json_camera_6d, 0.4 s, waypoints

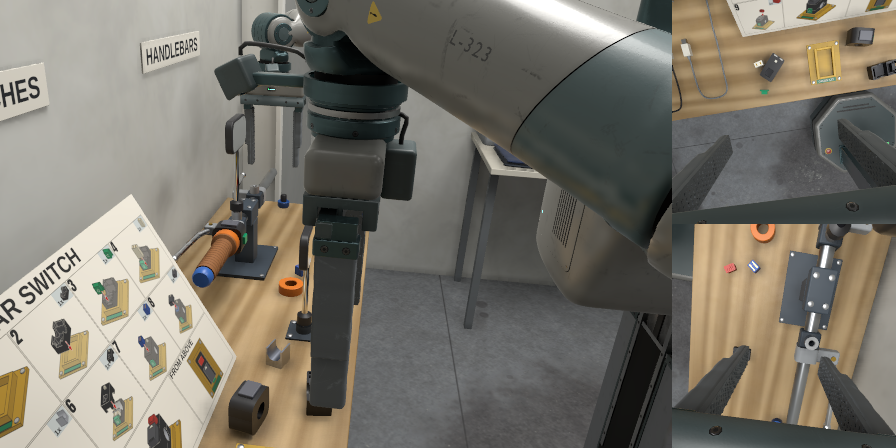R -134 -139 1204, -5 92 39, -100 -7 5, 84. L 2 87 451, -6 92 39, 11 -38 92, 128. Base. Camera 553, 6 -92 -39
{"right": {"position": [-0.134, -0.139, 1.204], "rotation": [-0.078, 0.385, -0.920, -0.996, -0.073, 0.054], "gripper": 0.084}, "left": {"position": [0.002, 0.087, 0.451], "rotation": [-0.992, -0.094, 0.079, 0.109, -0.381, 0.918], "gripper": 0.128}, "base": [0.000, 0.000, 0.000]}

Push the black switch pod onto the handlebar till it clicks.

{"right": {"position": [-0.078, -0.132, 1.111], "rotation": [0.087, 0.379, -0.921, -0.996, 0.024, -0.084], "gripper": 0.081}, "left": {"position": [0.002, 0.087, 0.451], "rotation": [-0.992, -0.094, 0.079, 0.109, -0.380, 0.919], "gripper": 0.128}, "base": [0.000, 0.000, 0.000]}
